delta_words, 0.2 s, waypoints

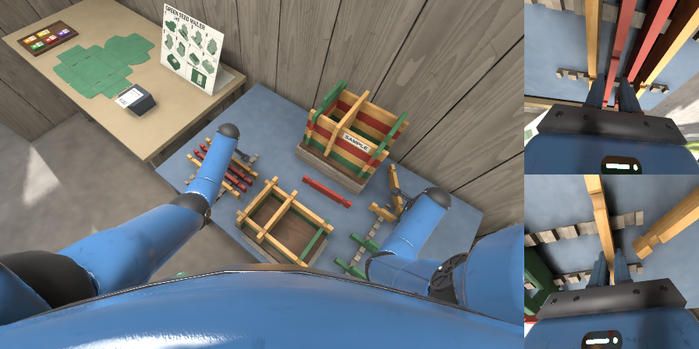R 519 887 268, 0 100 0, 63 0 77, 14. L -165 845 531, -24 95 20, -64 0 -77, 28. Base. Head 0 62. Camera 927, 0 88 47, 100 0 0

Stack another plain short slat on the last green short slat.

R left 4 up 16 ccw 1 close 14
